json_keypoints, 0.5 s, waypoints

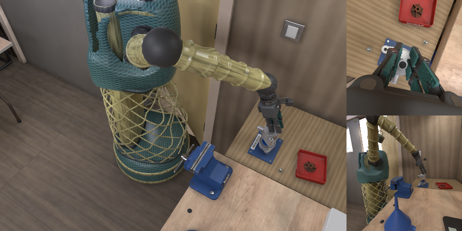R 700 -384 159, 39 -9 -91, -23 -97 0, 18. Base. Camera 468 -1265 1199, -15 62 -77, 97 23 0
{"arm": {"points": [653.0, -372.9, 268.9, 704.7, -365.3, 159.2, 695.8, -402.2, 159.1]}, "base": [0.0, 0.0, 0.000]}

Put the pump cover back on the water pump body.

{"arm": {"points": [654.2, -371.8, 262.3, 703.8, -372.8, 152.6, 699.1, -392.3, 152.5]}}
